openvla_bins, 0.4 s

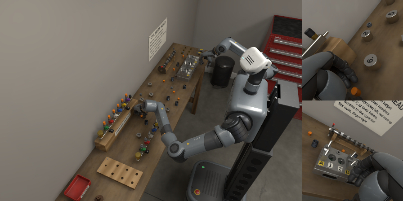R 415 -280 1745, -1 72 70, -71 -49 50, 36, tips 17 21 123, 26 73 125, 6 73 124, -13 40 66. L -67 103 1563, 0 70 71, 64 54 -54, 27, tips 17 -25 123, 25 -69 124, 6 -68 124, -13 -40 67. Base. Camera 1194, 0 -71 -71

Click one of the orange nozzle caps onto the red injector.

128 128 128 128 128 128 96 128 128 128 128 128 128 128 128 128 128 128 128 128 130 129 128 128 128 48 128 126 128 128 132 128 128 133 128 128 128 128 128 128 128
